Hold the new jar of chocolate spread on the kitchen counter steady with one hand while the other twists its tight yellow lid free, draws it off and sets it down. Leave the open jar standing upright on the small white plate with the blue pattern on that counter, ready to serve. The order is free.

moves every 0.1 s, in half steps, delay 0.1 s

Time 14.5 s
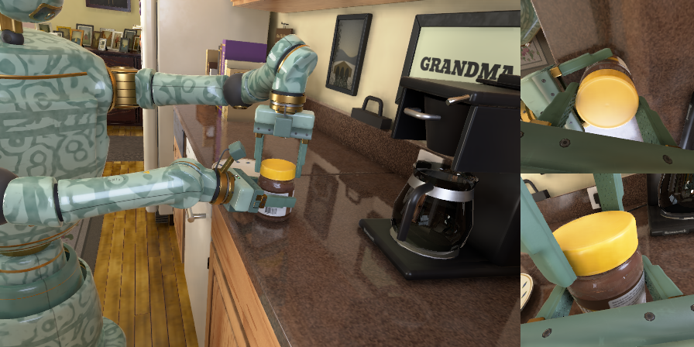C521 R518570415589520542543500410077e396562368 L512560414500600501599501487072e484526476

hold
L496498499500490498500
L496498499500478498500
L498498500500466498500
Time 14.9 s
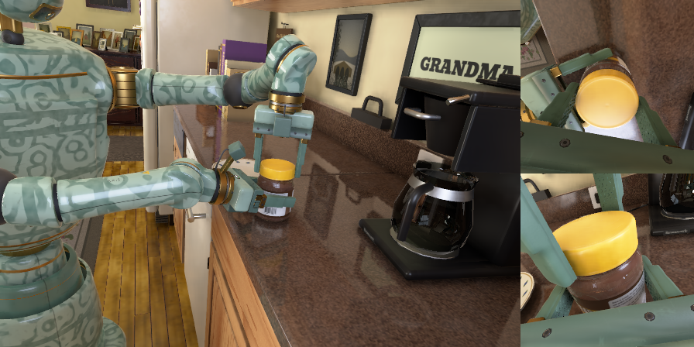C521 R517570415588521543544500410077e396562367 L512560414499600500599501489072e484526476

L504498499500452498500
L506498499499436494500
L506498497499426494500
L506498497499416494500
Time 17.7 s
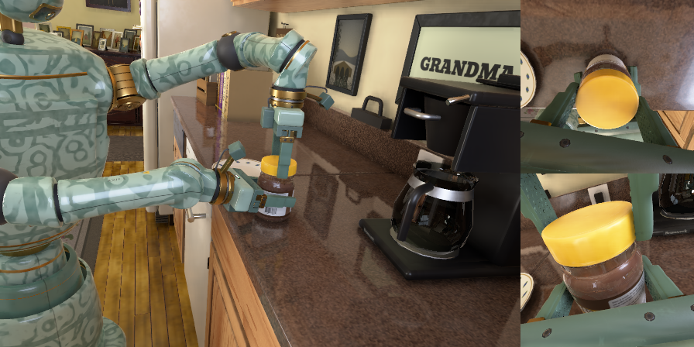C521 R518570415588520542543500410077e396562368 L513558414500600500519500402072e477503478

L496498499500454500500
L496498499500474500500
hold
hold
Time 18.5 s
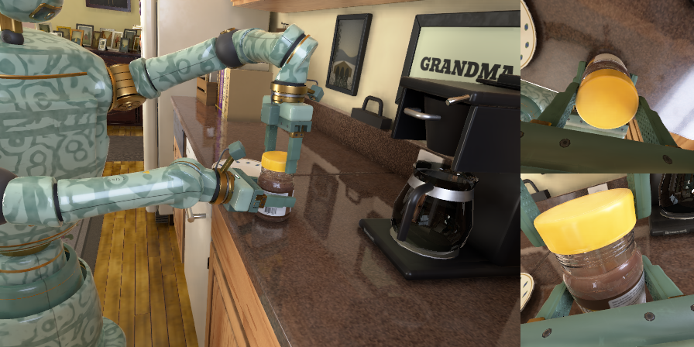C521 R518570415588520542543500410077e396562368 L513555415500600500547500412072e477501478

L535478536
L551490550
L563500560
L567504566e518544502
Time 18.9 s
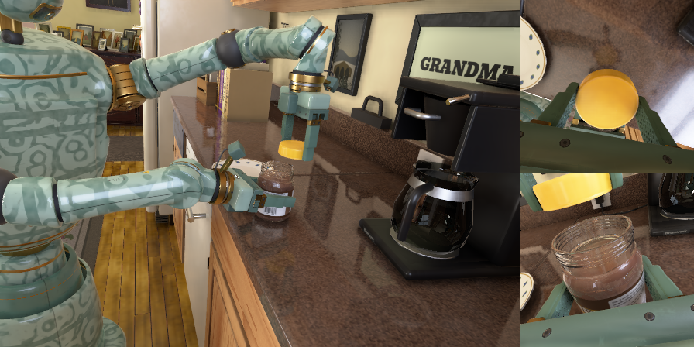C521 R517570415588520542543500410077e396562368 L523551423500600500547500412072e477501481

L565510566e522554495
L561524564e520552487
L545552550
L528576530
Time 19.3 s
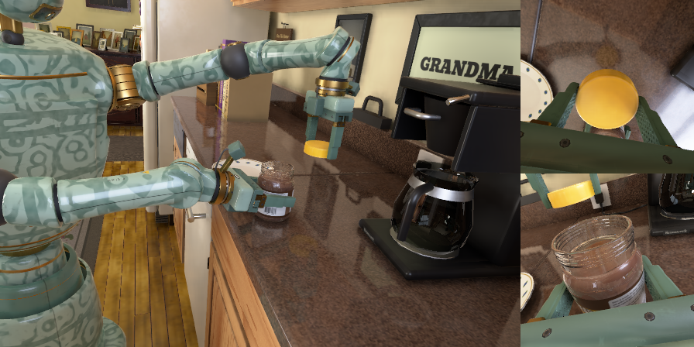C521 R517570415588520542543500410077e396562368 L539555437499600500547500412072e480508483

L512582517
L503578510
L499568504
L496560503
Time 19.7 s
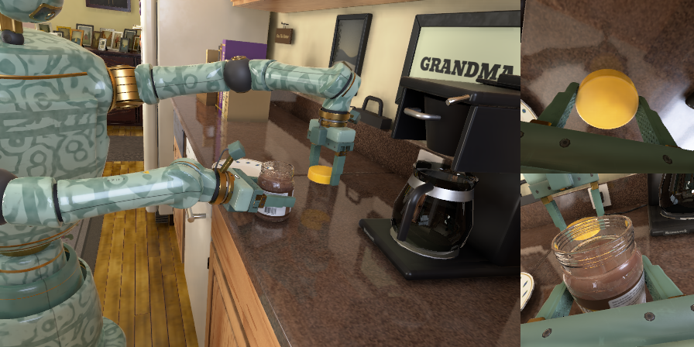C521 R517570415588520542543500410077e396562368 L543573441500600500547500412072e482517486

L494548501
L492536501
L492524501
L492516501
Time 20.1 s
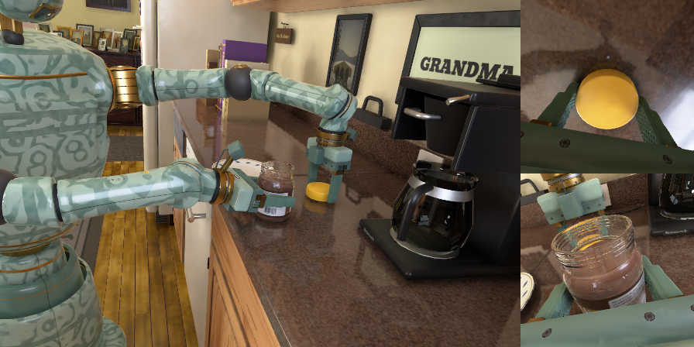C521 R517570415588520542543500410077e396562368 L543583441500600500547500411072e483522487

L492508501
hold
hold
L492500501500500500500
hold
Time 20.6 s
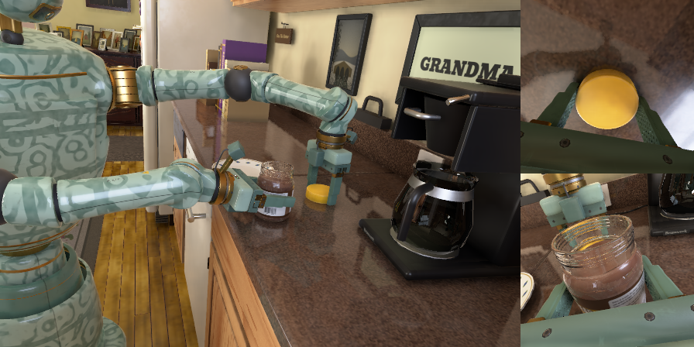C521 R517570415588520542543500410077e396562368 L543584441500600501546501411072e483523486

hold
hold
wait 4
L492500501500500500523
hold
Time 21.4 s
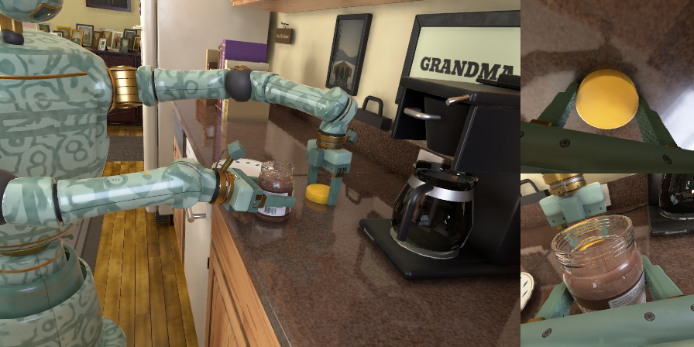C521 R517570415588520542543500410077e396562368 L543584441500600501546501411072e483523486

hold
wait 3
L492496501
L492488501
L492474501498500498500
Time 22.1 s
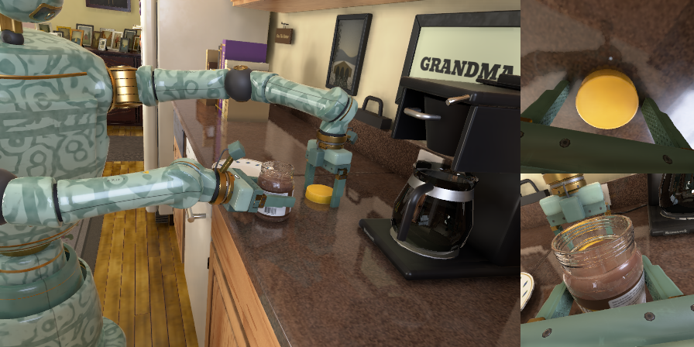C521 R517570415588520542543500410077e396562368 L543584441500600501546501411095e483523486

L492450501
L492426501
L490408499
L488400498
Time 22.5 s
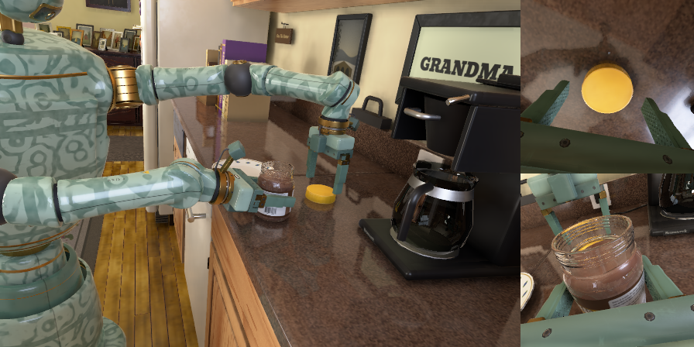C521 R517570415588520542543500410077e396562368 L543573441500600500546500411095e483519486

L479402491
L465418479
L442452457
L423482440
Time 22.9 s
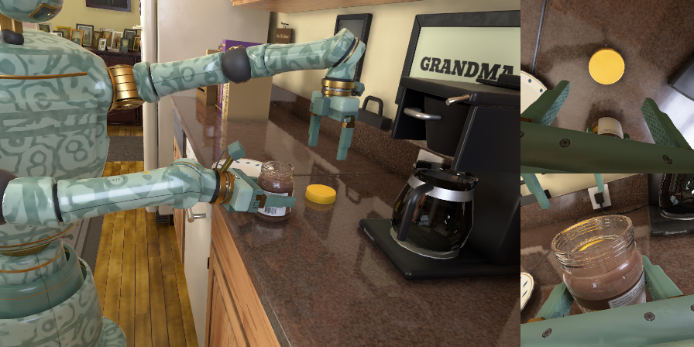C521 R517570415588520542543500410077e396562368 L541552439500600500547500412095e480510482

L418496432e496492486
L420500430
L422502434
L430508443
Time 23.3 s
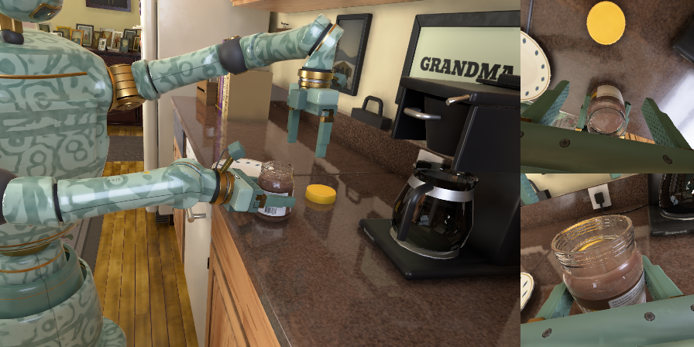C521 R518570415588520542543500410077e396562368 L525550425501600500547500411095e478505482

L446524457
L464538471
L479542483
L489538493
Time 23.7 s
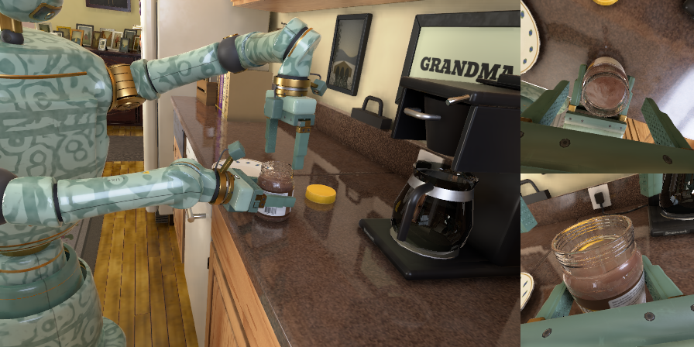C521 R517570415588520542543500410077e396562368 L514554415501600500547500412095e478505479

L494528499
L496518501
hold
hold
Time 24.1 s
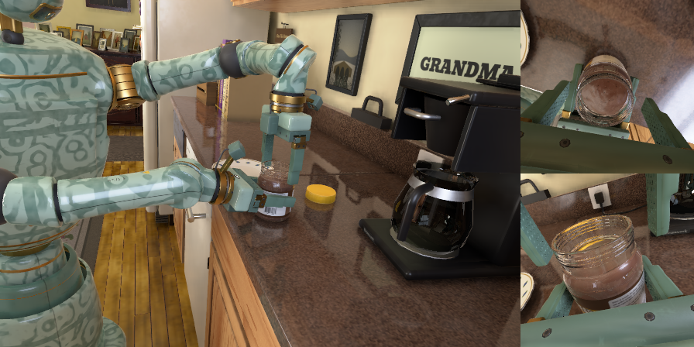C521 R517570415588520542543500410077e396562368 L513561414500600500546500411095e479508479

L494500501500500500460
L494500501500500500460
L492500501500500500460
L494502499500500500490
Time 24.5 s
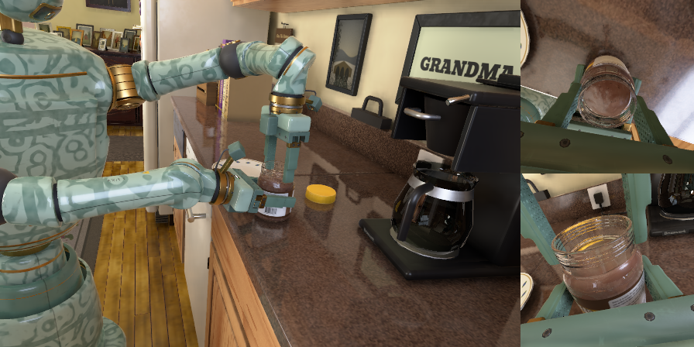C521 R518570415589520542543499410077e396562368 L513561414500600500547500412066e479508479

L494502499498500500490
L494502499498500500490
hold
hold
hold
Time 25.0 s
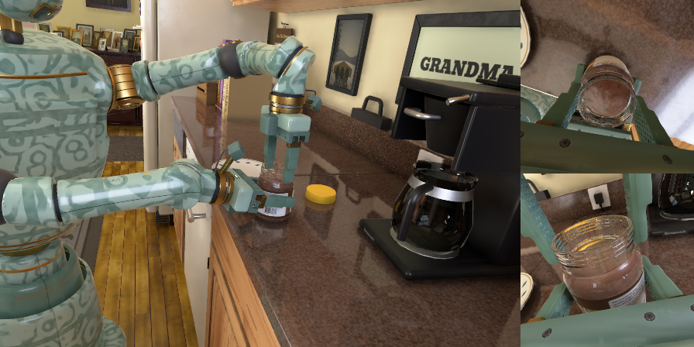C521 R518570415589520542543499410077e396562368 L512561414500600501547501412066e479508479

hold
R483498506500500502533
hold
hold
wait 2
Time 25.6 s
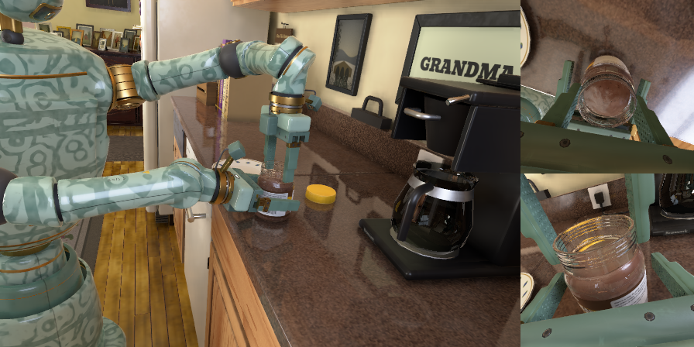C521 R517570415588520542543500410110e396562368 L512561414500600501547501412066e479508479

hold
R480496501
R473496498
R465496495
R454492490
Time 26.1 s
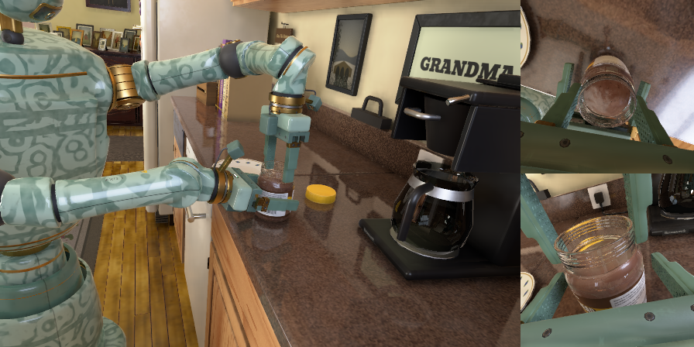C521 R516570415588521542543500410110e395562366 L512561414500600501547501412066e479507479

R445486483
R436480476
R434474475500500500500e481502466 L494496501
R439470478e486494470 L492486503
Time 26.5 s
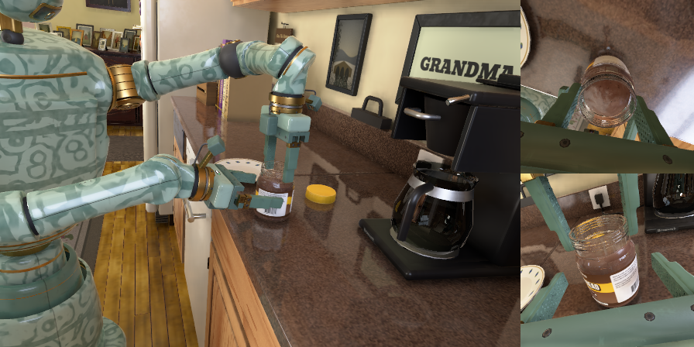C521 R507567410589521541542500409110e389568358 L512561414500600501547501412066e479508479

R449472483 L490470513
R458474488 L486454528
R468478490 L478452549500500498500
R477486495 L469466573
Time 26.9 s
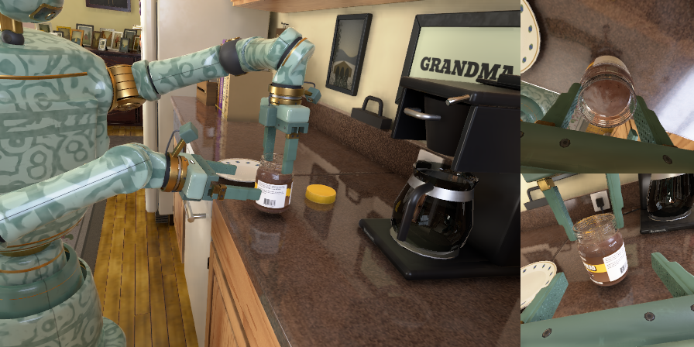C521 R497561405589521541542500409110e382569349 L511556418500600500547500412066e479505483

R486492498 L466482589
L463492598
L463496598
L461496598
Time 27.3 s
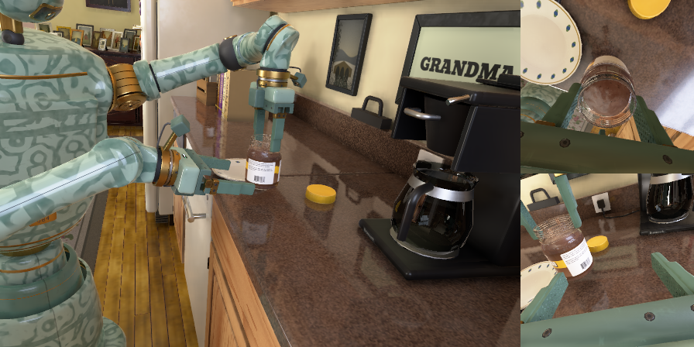C521 R494558404589521541542500409110e381569347 L505552436500600500547500412066e476505502

L462498594
L465500587
L469504573
L475508558
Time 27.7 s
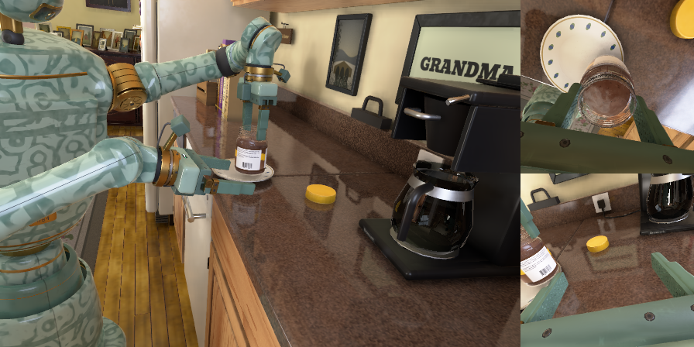C521 R494558404589521541542500409110e381569347 L498552457500600500547500412066e470513522

L479508541
L485508526
L490504515
hold
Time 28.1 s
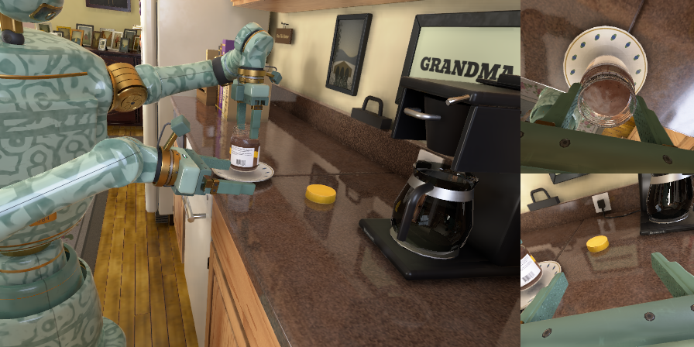C521 R494558404589521541542500409110e381569347 L494555466500600500547500412066e467520530

hold
L494494499
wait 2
L494500499
L494508497
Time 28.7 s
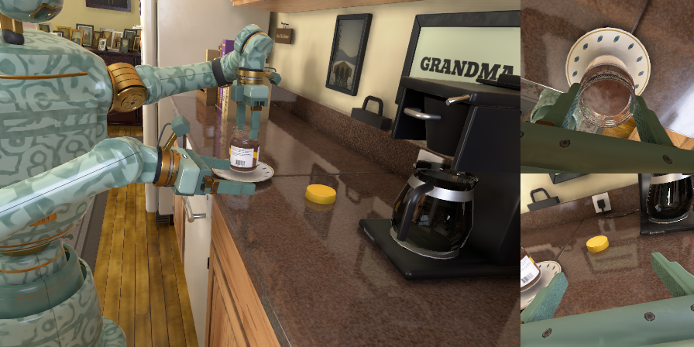C521 R494558404589521541542500409110e381569347 L494556467500600500547500412066e467521530

L494510497
L496508497
L494506497
L494502499
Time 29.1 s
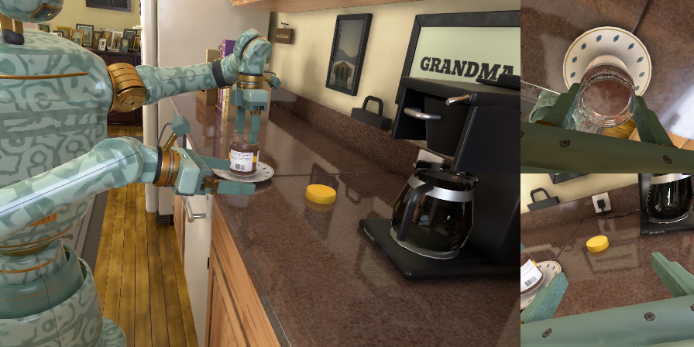C521 R494558404589521541542500409110e381569347 L494559467500600500547500412066e467522531

L496500499
hold
hold
L496496503500500500500
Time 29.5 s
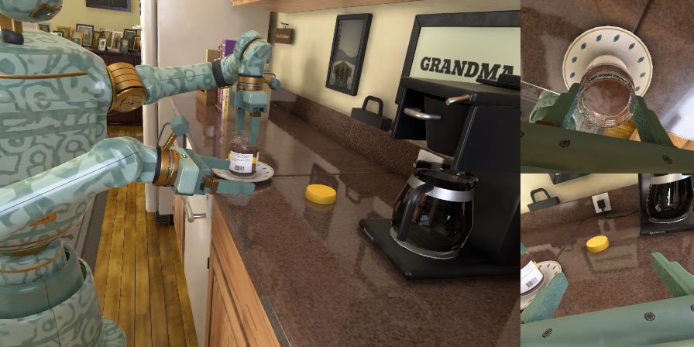C521 R494558404589521541542500409110e381569347 L494559467500600501547501412066e467522530

hold
L494496501
hold
L494496503
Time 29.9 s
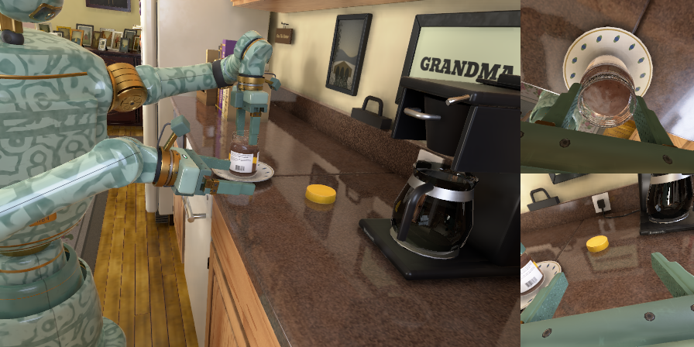C521 R494558404589521541542500409110e381569347 L494559467500600501547501412066e467522531

hold
hold
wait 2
L494498499500500500540
L494498499500500500540
